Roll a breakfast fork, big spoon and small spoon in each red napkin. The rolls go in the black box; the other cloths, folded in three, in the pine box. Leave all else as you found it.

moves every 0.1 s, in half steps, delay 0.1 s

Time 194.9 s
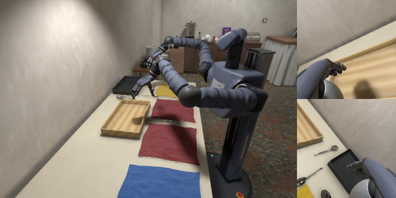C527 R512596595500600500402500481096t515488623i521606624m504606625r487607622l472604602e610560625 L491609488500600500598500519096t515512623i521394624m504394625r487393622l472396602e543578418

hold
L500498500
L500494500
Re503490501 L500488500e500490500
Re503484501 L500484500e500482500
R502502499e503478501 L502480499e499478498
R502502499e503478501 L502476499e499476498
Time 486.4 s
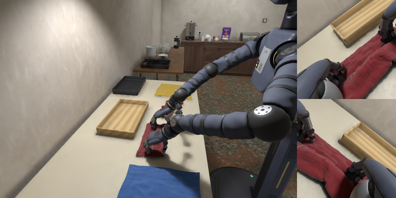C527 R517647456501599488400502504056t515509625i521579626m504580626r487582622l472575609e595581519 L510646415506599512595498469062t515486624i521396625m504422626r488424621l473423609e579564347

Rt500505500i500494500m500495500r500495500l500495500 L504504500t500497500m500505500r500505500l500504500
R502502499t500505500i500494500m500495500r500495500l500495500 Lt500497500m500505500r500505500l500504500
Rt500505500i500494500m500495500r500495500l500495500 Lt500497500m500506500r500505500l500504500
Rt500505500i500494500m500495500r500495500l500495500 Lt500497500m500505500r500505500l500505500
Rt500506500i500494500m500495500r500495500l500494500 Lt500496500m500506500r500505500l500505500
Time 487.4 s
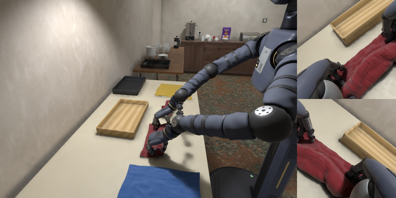C527 R517647456501599488400502504028t515522625i521564626m504565625r487566622l473557609e596582519 L511647415506599512595498469046t515478625i521396625m504437626r488439622l472439610e579564347

Ri500492499m500496500r500494500l500494500 Lt500495500m500506500r500505500l500506500
Rt500506500i500492499m500495500r500494500 Lt500495500m500505500r500505500l501506500
Rt500505500i500492499m500495500r500494500 Lt500494500m500506500r500505500l501506500
Rt500506500i500492499m500495500r500494500 Lt500494499m500506499r500505500l500505499
Rt500502500i500497499m500495500r500494500 Lt500493499m500507499r500505500
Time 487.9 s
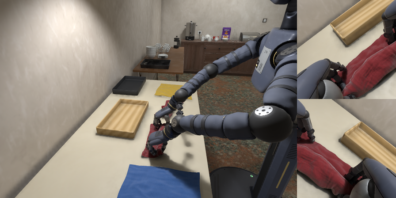C527 R517647456501599488400502504015t515527625i521557627m504557625r487557622l472550610e596582519 L511647415506599512595498469038t515473625i521396625m504444626r488447622l472448610e579564347

Rm500495500r500494500 Lt500493499m500507499r500505500
Rt500502499m500495500r500494499 Lt501497499i500502501m500502499r499498500l499497501
Rm500495500 Lt501491498i500507502m500503498r500479500l500479501
Rt500505499i499497499m500499500 Lt502484495i500511502m501505497l501478500
Rt501512498i499493498m500499499r500499500 Lt502480494i500511502m501507497
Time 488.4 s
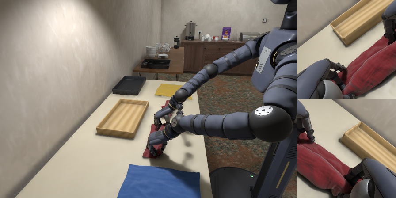C527 R517647456501599488400502504010t515528625i521556626m504550626r487548621l472549609e596582519 L511647415506599511595498469032t515470625i521399626m504448626r487446622l471445610e579564347

Rt501518496i499490497m500498498 Li500505500l501493499
Rt501521494i499487496m500496498 Lt501489497i500496498m500506497
Ri499485495 Lt501495499i500491498m500506498
Rt500518494m500497499 Lm500506497
hold
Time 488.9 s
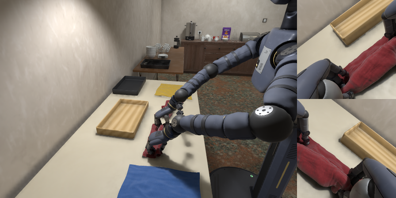C527 R517647456501599488400502504002t518536624i521558627m504547624r487547621l472549609e596582519 L511647415506599512595498469022t515465624i520411628m504446627r487430622l472428609e579564347

Ri499484494m500498499
Lt501493498m501505498
Lt501492498i500497499
Lt501491497
Lt500495498i501495498
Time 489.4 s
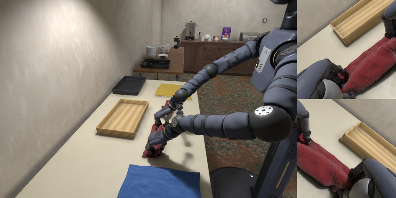C527 R517647456501599488400502504000t520537624i519556627m504546624r487547621l472549609e596582519 L511647415506599512595498469023t515466624i520409628m504447627r487430622l472428609e579564347

hold
hold
R500498500 L502498499t500494499
Rt498522491i500481493m500497498 L502494499t500493498i500496498
Rt498523490
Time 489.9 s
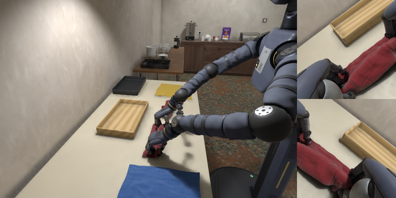C527 R517647456501599488400502504000t520537624i519556627m504546624r487547621l472549609e596582519 L511647415506599512595498469023t515466624i521408628m504447627r487430622l472428609e579564347

Ri500480492m501496498 Lt501492498i500497499
R501498502 Lt501491498i500498499m500506497
Rt497521491 Lt501490497i500498499
Lt501490497i500498499
Lt501489496i500498499m501507496
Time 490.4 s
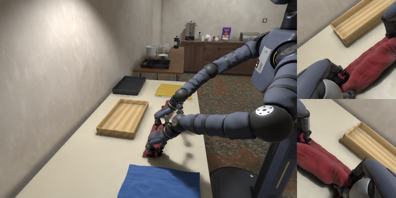C527 R517647456501599488400502504000t522540623i516555626m505546624r487547621l472549609e596582519 L511646415506599512595498469021t515464624i521411628m504446627r487430622l472428609e579564347

Lt501488496i500498499m501508496
Lt501488496i500498499
Lt501487496i500498499
Lt501487495i500498499m500510495
Lt501487495i500498499m500511495
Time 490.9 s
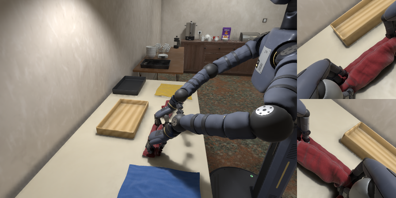C527 R517647456501599488400502504000t523541623i516555626m505546624r487547621l472549609e596582519 L511646415506599512595498469017t516461623i520415629m504444628r487430622l472428609e579563347

Lt501487494
Lt501486494i500497499m501512494
Lt501486494i500498499m501513494
Lt501486494i500498499
Li500498499
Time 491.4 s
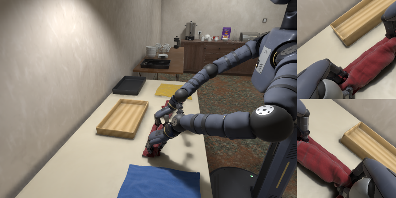C527 R517647456501599488400502504000t523541623i516555626m505546624r487547621l472549609e596582519 L511646415506599512595498469012t517458621i520418629m504443628r487430622l472428609e579563347

Li500496499m501514493
Rt495516493i504483494m500496498 Li500496499
Rt494513495i504484495m500497499 Li500495499
Rt494516493i502482493m500497498 Li500495499
Rt494519492i498479492m500497499 Li501495499
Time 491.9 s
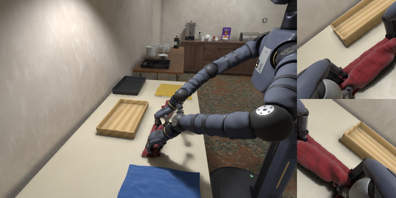C527 R517647456501599488400502504000t525540623i522557627m505544623r487547621l472549609e596582519 L511646415506599512595498469010t517457621i520420629m503443628r487430622l472428609e579563347

Rt494522491i498478492m500497499 L500504500i501496499
Li500496499
Li500496498
hold
Rt494523490i499478491m500498499 Lt501487494
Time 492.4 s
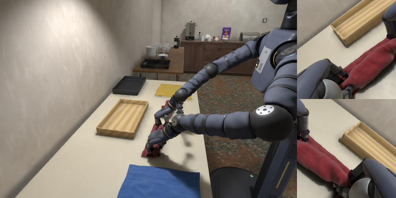C527 R517647456501599488400502504000t524540624i521556627m505542623r487547621l472549609e596582519 L511646415506599512595498469011t517457621i520418629m503443628r487430622l472428609e579563347

Lr500501499
R502498499 L500502500t501486494m502516493l500501500
R502494499 L500498500r500501500
R500490500 L502494499i500501500
R498488501 L500492500t501486494r500501500l500501500
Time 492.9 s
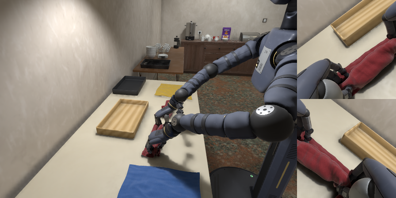C527 R518646456501599488400502504000t524541623i519555627m504541622r487547621l472549609e596582519 L511645415506599512595498469012t516456621i520416627m502442629r487431622l472429609e579563347

R501488502 L500490500
R501488502 L500490500
R501490502 L500490500t500492497i500497500m502515493l500501500
R501490502 L499490503t500492497i500498500r500501500
R500488500 L499488503t500491496
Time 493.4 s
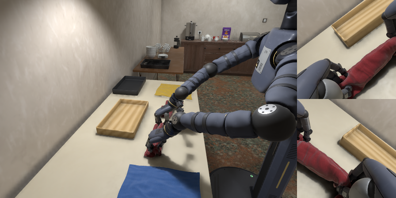C527 R518644456501599488400502504000t524541623i519555627m504541622r487547621l472549609e595581520 L511643415506599512595498469009t517454620i520415627m502444628r487432621l472430609e580562346

R500488500 L500488500t501489495i500501500m502514493
R500488500 L500490500t501488495i500502500
R500488500 L500490500t501487494i500503500m502515493
R500488500 L500490500
R503490501 L500490500m503515493l500501500
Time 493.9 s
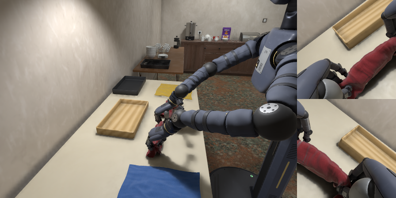C527 R517641456501599488400502504000t524541623i519555627m504541623r487547621l472549609e595580521 L511640415506599512595498469007t517453620i520417627m501445628r487433621l472430609e580561345

R503492501 L500492500r500501500
L500494500
hold
hold
hold
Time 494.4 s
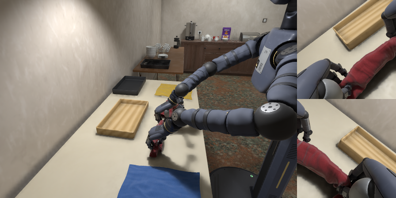C527 R517639456501599488400502504000t524541623i519555627m504541623r487547621l472549609e595579522 L511639415506599512595498469003t518451620i520417627m502449627r487433621l472431609e580560345

hold
hold
hold
hold
hold
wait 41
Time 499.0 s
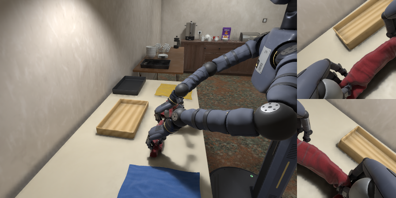C527 R517639456501599488400502504000t524541623i519555627m504541623r487547621l472549609e595579522 L511639415506599512595498469003t518451620i520417627m502449627r487433621l472431609e580560345

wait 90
Li501504499
Li502509500
Li502507500
Li501505501
Li500506500
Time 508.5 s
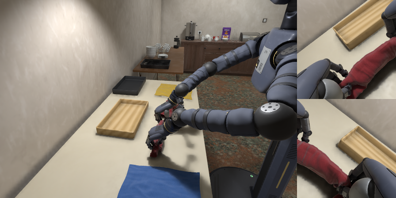C527 R517639456501599488400502504000t524541623i519555627m504541623r487547621l472549609e595579522 L511639415506599512595498469000t518451620i522425627m502449627r487433621l472431609e580560345

Li499507500
Li499508499
Li499508499
Li500508499
Li500508499
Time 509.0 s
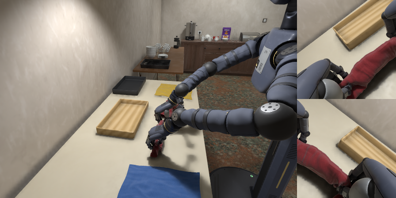C527 R517639456501599488400502504000t524541623i519555627m504541623r487547621l472549609e595579522 L511639415506599512595498469000t518451620i522433627m502449627r487433621l472431609e580560345

Li499509499
Li499509498
Li499509498
R500498500 L500498500
R500492500 L500492500
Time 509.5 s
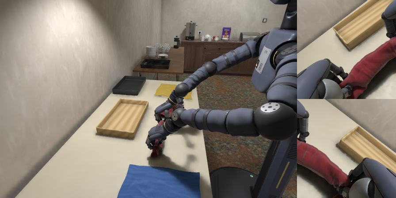C527 R517639456501599488400502504000t524541623i519555627m504541623r487547621l472549609e595579522 L511639415506599512595498469000t518452620i521435628m502450626r487433621l472431609e580560345

R501486502 L500486500
R501484502 L500484500
R501484502e494488506 L500484500
R500484500 L500484500
R500484500 L500484500
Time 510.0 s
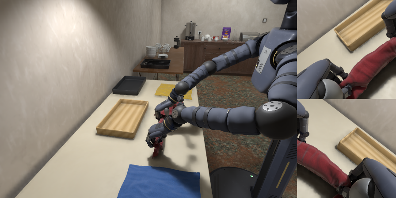C527 R517636456501599488400502504000t524541623i519555627m504541623r487547621l472549609e594578523 L511636415506599511595498469000t518452620i521435628m502450626r487433621l472431609e580559344

R500484500 L500484500
R501484502 L500482500
R501484502e494488506 L500484500
R501484502e492482507 L500484500
R500484500e490478506 L500484500
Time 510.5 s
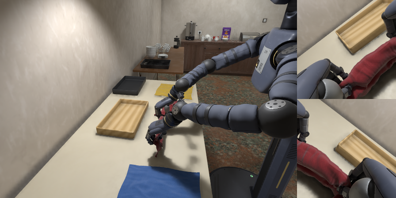C527 R517632456501599488400502504000t524541623i519555627m504541623r487547621l472549609e593576524 L511632415506599511595498469000t518452620i521435628m502450626r487433621l472431609e581558343

R500484500e491480505 L500482500
R501484502e494486506 L500484500
R501484502 L500484500
hold
hold
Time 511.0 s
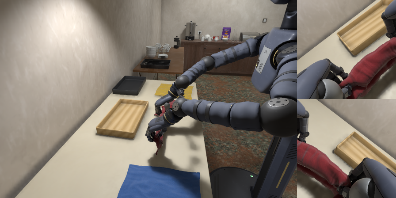C527 R517628456501599488400502504000t524541623i519555627m504541623r487547621l472549609e591572525 L511628415506599511595498469000t518452620i521435628m502450626r487433621l472431609e581556343

hold
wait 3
R501494502 L501494502499500503500
R501490502501500502500 L501488502
R500482504500500504500 L500480504500500504500
R501476506501500506500 L499474505501500506500
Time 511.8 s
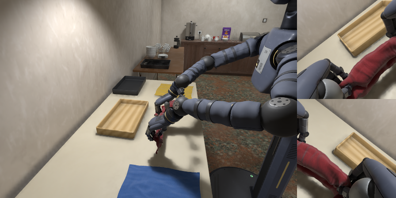C527 R517627456500599488400501504000t524541623i519555627m504541623r487547621l472549609e591571526 L511627415504599511595499469000t518452620i521435628m502450626r487433621l472431609e581556342

R501470509502500508500 L500470507501500506500
R499468510502498508500 L500470507501500506500
R499468510501498506500 L498468508502500508500
R499468510501500506500 L498468508502498508500
R498468513501500509500 L497468511501498509500
